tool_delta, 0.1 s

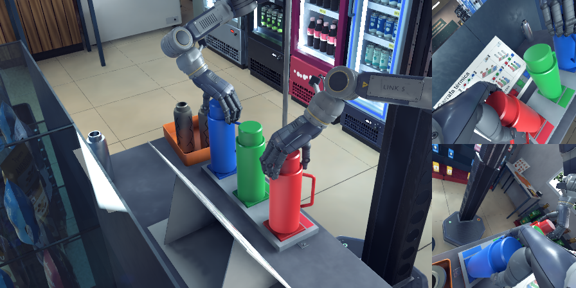R -20 633 1102, -1 100 1, 92 1 -39, 69, tips 15 3 125, 21 87 125, 4 86 125, -12 81 122, -28 83 109. L 131 634 842, 0 100 0, 99 0 15, 68, tips 15 -7 124, 21 -90 125, 4 -90 125, -12 -85 121, -27 -86 109. Base. Camera 844, -3 55 83, 100 6 0

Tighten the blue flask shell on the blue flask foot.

R500499501499500544485t503525499i499485499m500491499r500500500l500500500 L500499501500500541485t501475498i500516499m501509499r500500500 B500500500
